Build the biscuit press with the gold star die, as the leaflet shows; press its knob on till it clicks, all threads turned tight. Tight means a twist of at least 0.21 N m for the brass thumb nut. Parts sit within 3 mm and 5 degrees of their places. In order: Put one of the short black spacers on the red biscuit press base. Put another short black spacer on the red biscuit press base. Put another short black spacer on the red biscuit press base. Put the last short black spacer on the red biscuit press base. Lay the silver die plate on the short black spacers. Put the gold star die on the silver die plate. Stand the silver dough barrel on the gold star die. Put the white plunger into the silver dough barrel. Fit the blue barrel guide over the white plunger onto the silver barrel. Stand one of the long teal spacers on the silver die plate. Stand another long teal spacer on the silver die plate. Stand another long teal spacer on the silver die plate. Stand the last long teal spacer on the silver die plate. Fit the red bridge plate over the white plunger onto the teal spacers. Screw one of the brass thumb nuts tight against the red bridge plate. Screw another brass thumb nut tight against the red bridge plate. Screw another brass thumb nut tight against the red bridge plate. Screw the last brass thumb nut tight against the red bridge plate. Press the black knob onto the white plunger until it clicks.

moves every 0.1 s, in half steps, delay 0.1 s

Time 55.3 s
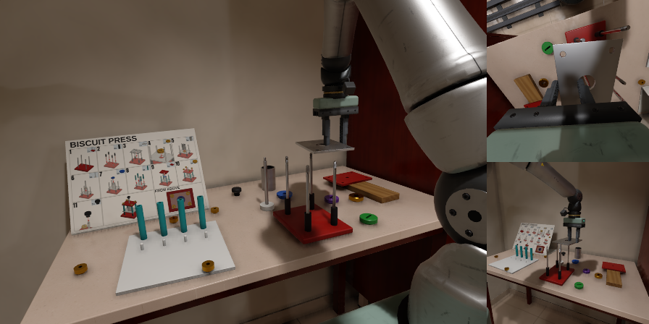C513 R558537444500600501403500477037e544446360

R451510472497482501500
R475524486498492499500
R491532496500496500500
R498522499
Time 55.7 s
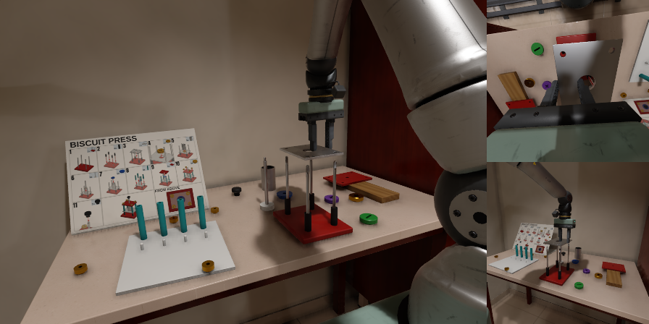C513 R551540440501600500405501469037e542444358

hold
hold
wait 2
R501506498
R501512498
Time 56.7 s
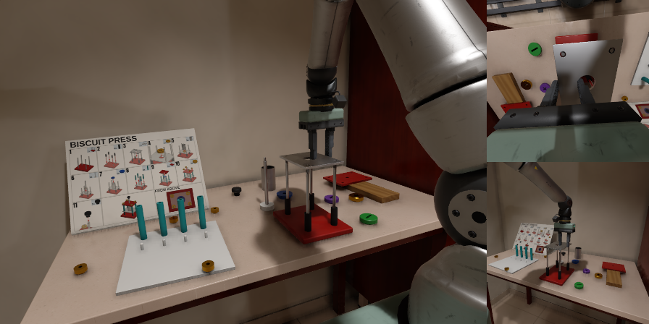C513 R551545440500600500405500468037e542446360

hold
R500508500
R500516500
R500518500
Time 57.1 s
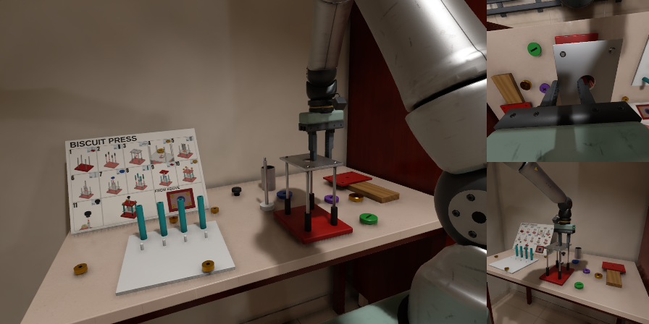C513 R551547440500600500405500468037e542446361

R500514500
hold
hold
hold
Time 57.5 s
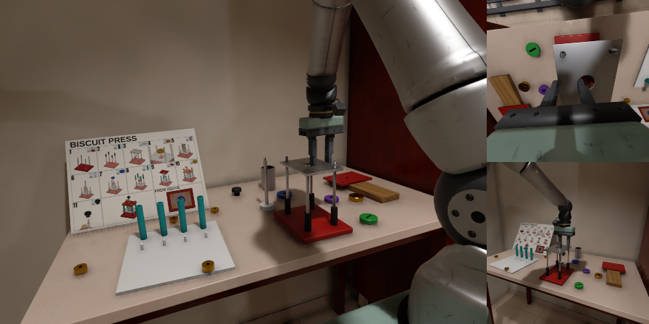C513 R551550440500600500405500468037e542447362

R500522500
R500546500
R500558500
R500558500
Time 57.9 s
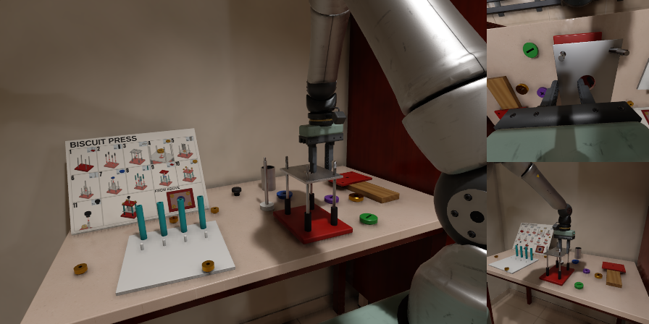C513 R551558440500600500405500468037e541449365

R498556499
R501558498e488524525
R501554498
R500546500
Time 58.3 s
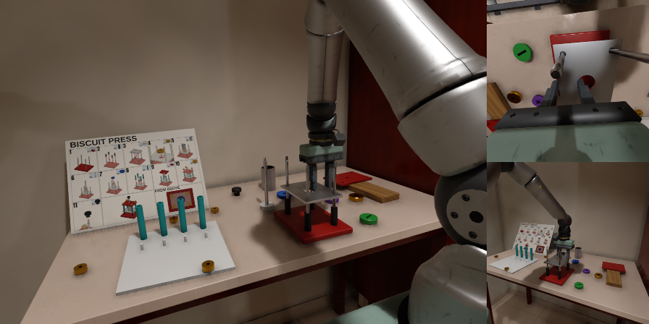C513 R551569440500600500405500468037e539453370

R500532500
R500520500
R498508499
hold
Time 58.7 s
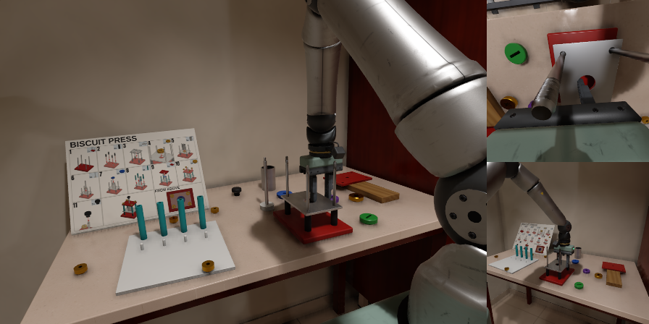C513 R551576440500600500405500468037e538457374

hold
R500502500500500500515
hold
hold
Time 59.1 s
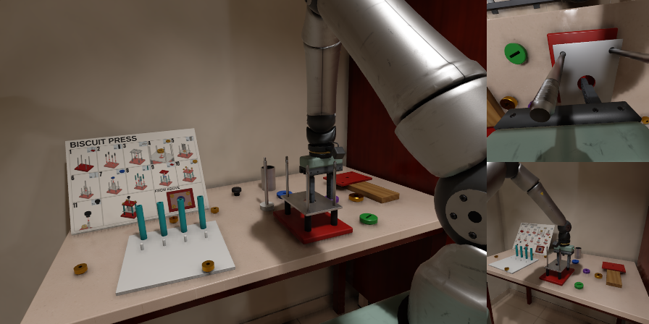C513 R551576440500600500405500467052e538457374

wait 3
R501484498500502500500
R503470497
R518474498500506500500
R539488505500514500500
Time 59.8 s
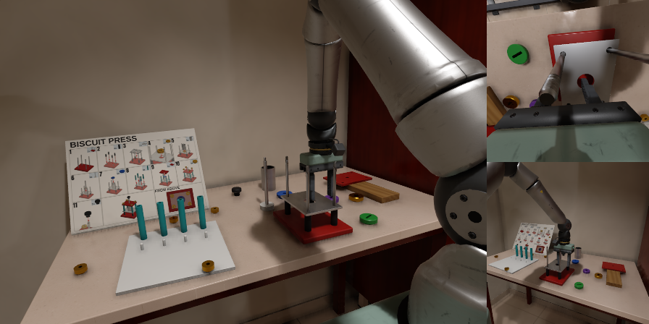C513 R552572439500600500405500469052e539455372

R564494523500530500500
R583498541500546500500
R589506557500556500500
R589510563500562500500
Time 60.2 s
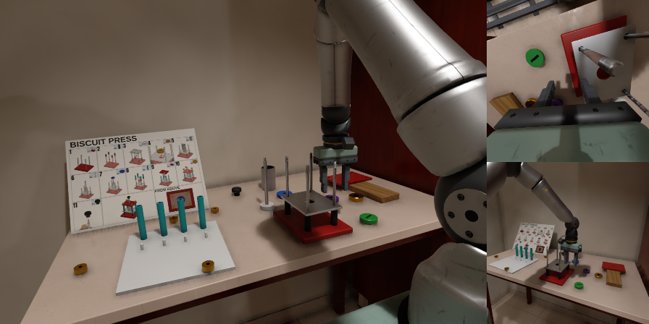C513 R564571444500600500401500490052e543457376

R582514569500564500500
R576518575500564500500
R567524580503558499500
R554528581503552499500
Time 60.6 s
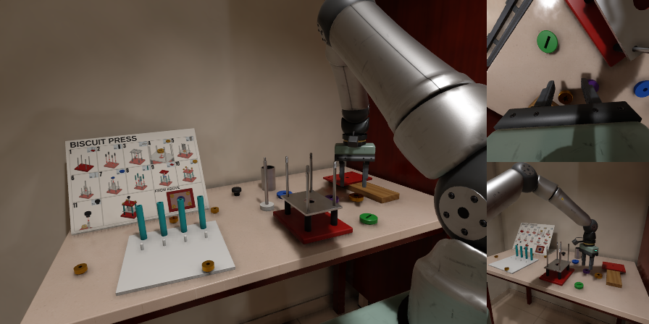C513 R584575462500600499410500543052e550475392

R534526571500538500500
R517526554500524500500
R507528531e506544522
R502530512503504499500
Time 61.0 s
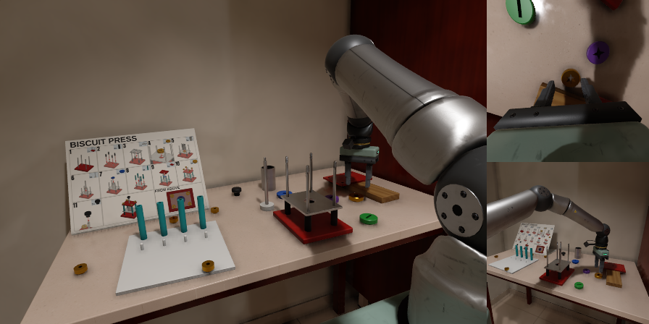C513 R591581476500600499423500564052e555489401

R499520504
R499506502
hold
hold
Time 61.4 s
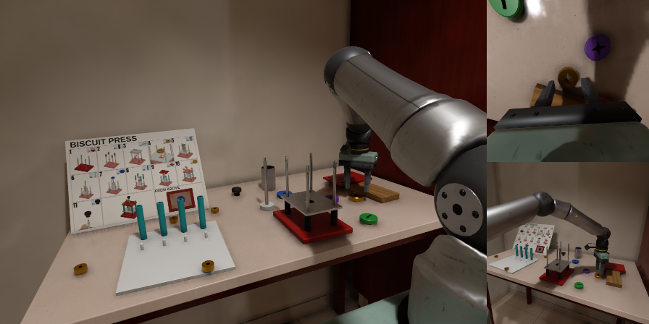C513 R591584477500600500424500565052e555491401

hold
R498506499500520500518
R498512499500542500500
R498514499499552502500
R498514499500552500500
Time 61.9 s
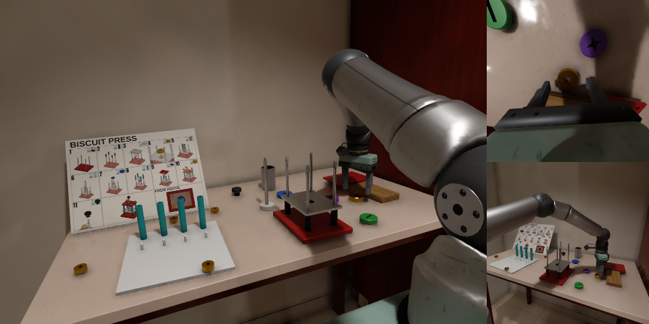C513 R591586476500600500443500582070e554493402

R497524501500534500500
R498530499
R503522499
hold
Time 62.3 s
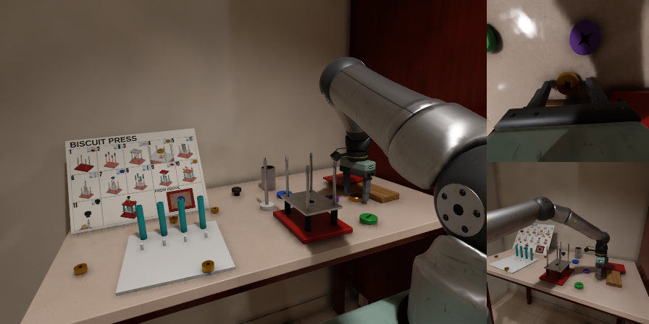C513 R591591476500600499456500590070e553495403

hold
hold
R500500500500500500460
R500500500500500500460
R500500500500500500460
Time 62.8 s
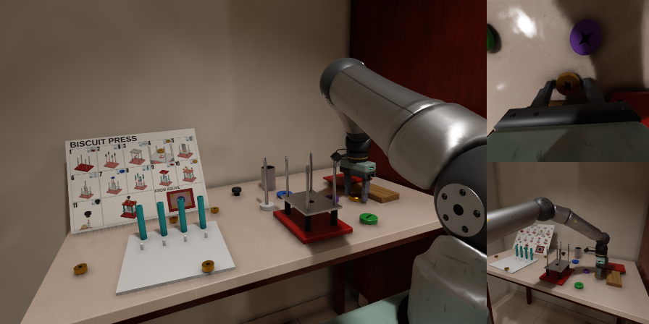C513 R591591476500600500456500590048e553496403

R500500500500500500490
R500500500500500500490
R500500500500500500490
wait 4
R500484500
R500468496500496500500
R494456483500484500500
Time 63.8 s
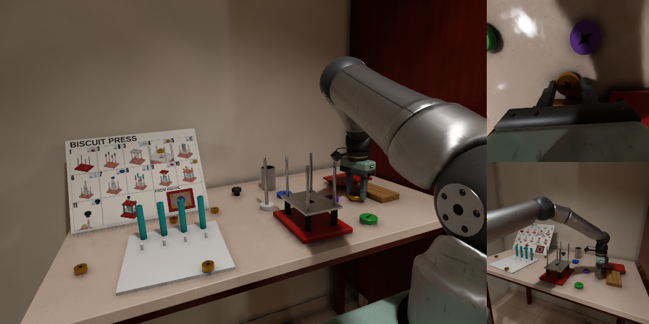C513 R591588476500600500455500589047e553494402

R483450466500468500500
R467442448500446500500e469422458
R452438436500426500500e466412446
R443440432500414500500
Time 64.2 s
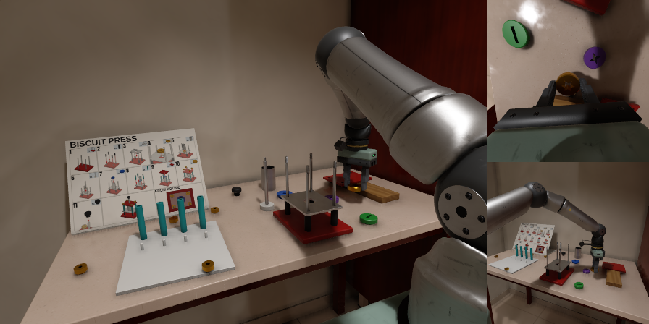C513 R586578467500600500430500571047e549482396

R441442432498412499500
R434448433498418499500
R429456434498432499500
R422464435500460500500
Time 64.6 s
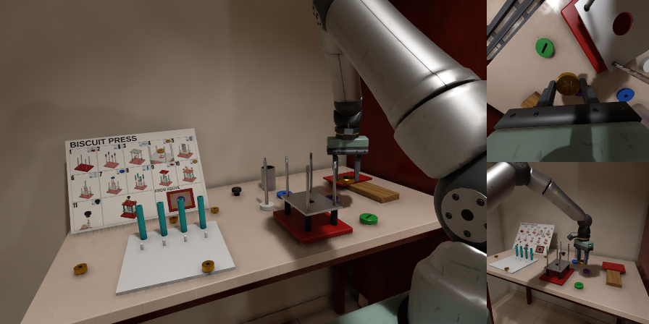C513 R570565451500600500401500511047e543459378

R416474439500484500500
R411492448
R409508458
R422522474
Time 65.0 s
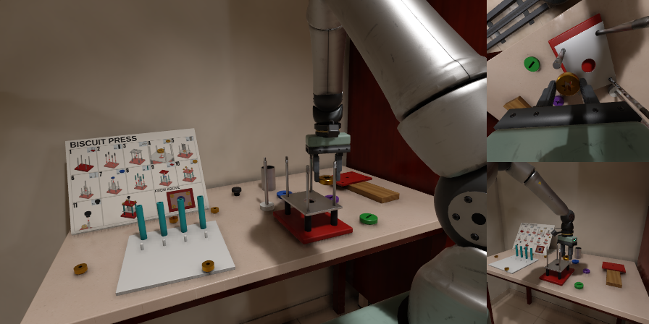C513 R553563440500600500400500503047e538452368

R445530487e468510500
R469534496
R487532499
R498520499
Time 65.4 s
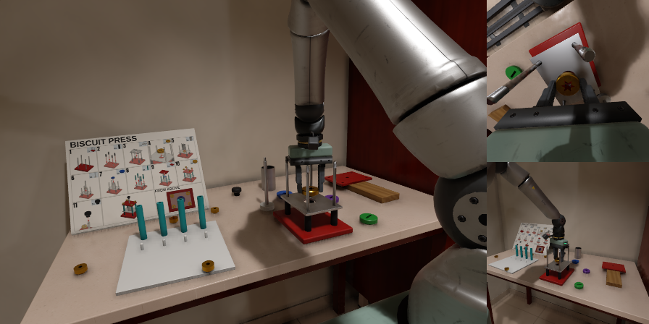C513 R542569437500600500400500503047e532454367

R500506500
hold
hold
hold
R500504500
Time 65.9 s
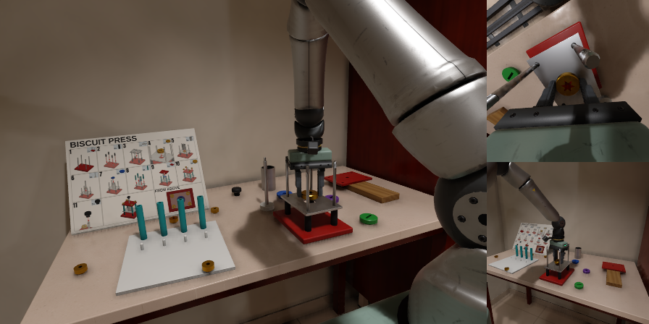C513 R542571437500600500400500504047e531455368

R499510497
R499514497
R501512498
hold
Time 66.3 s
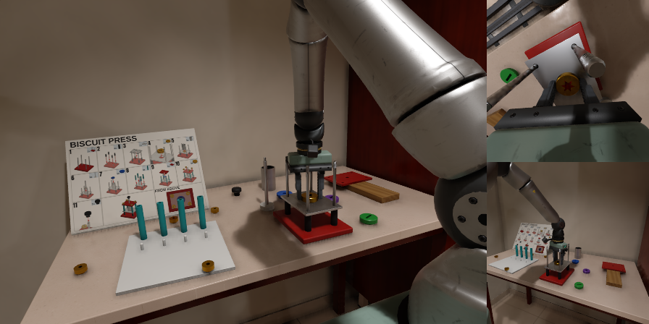C513 R542573437500600500400500504047e531456369

hold
hold
R500500500500500500513
hold
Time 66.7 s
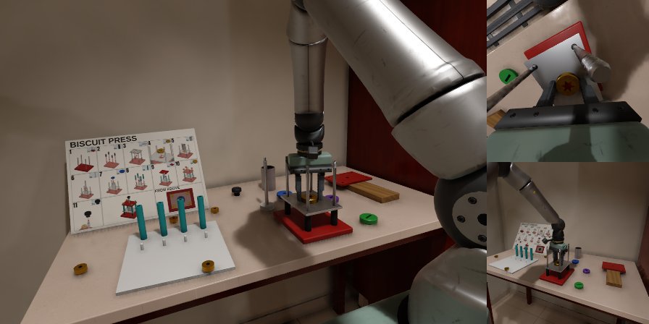C513 R542574437500600500400500503049e531456369

hold
hold
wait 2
R500474500
R500446500500502500500
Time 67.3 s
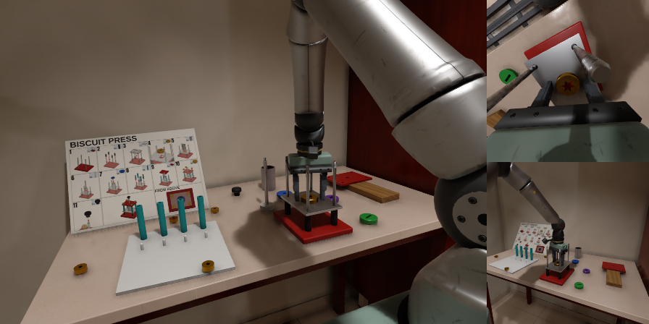C513 R542572437500600500400500504060e531455368

R499420502496514500500
R498406506491530501500
R495400513488544502500
R491404522488554504500
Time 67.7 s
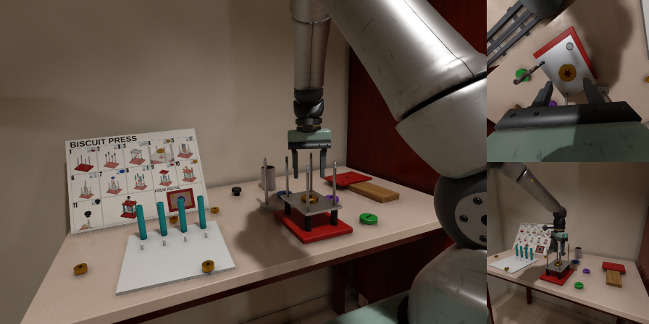C513 R542552438499600495403500524060e533450362

R485416537487560506500
R483430549486562508500
R480450561487562510500e493540551
R477468568489562511500
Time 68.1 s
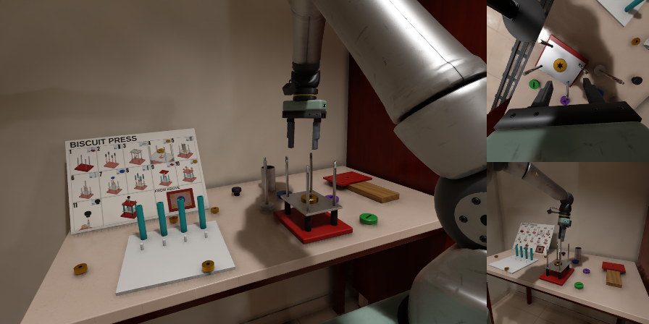C513 R539537446491599489420500560060e532453366

R473486573489564511500
R474498576490564513500
R474508576494562515500
R477514575497562514500
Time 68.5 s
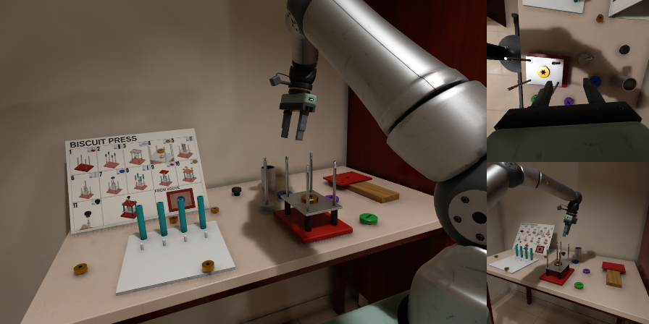C513 R533534463477597489458501591060e533464379

R478520573499562514500
R477524575500564517500
R477528575502564516500
R478532577503562514500
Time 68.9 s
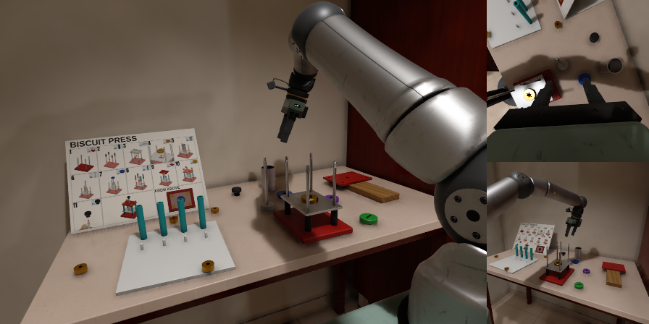C513 R528539481463593504510500599060e536475389

R478536577505562515500
R482540579507564516500e487536516
R483542581509564514500
R482548585510562513500
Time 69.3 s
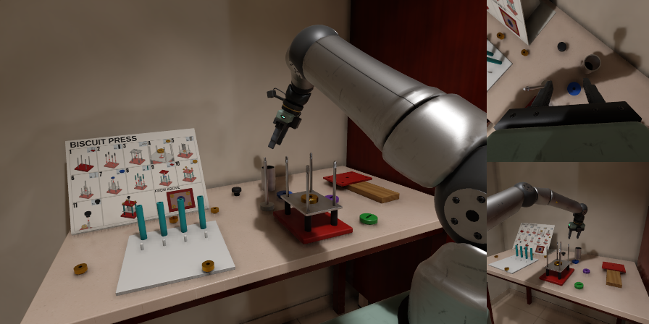C513 R524546495459589522549501587060e535482393

R482554590511560511500
R483558588512556509500
R485554571510544506500
R490546552509530504500
